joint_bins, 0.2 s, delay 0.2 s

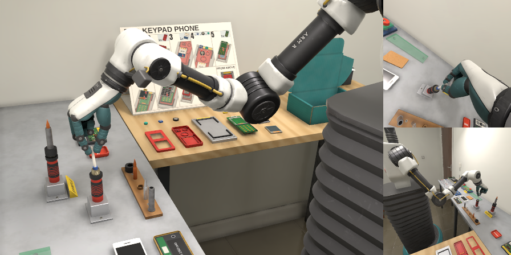R joints 24 23 97 15 -84 13, 544 -384 163, 0 0 -100, 98 -22 0, 0, tips 16 38 124, 17 55 126, 6 44 68, -10 41 60, -22 40 54. Torso joints 399. Base. Camera 830 370 583, -53 -74 -42, -82 57 3

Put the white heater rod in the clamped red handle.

128 128 128 128 128 128 0 128 128 128 128 128 128 128 128 128 128 128 128 128 128 128 128 128 128 128
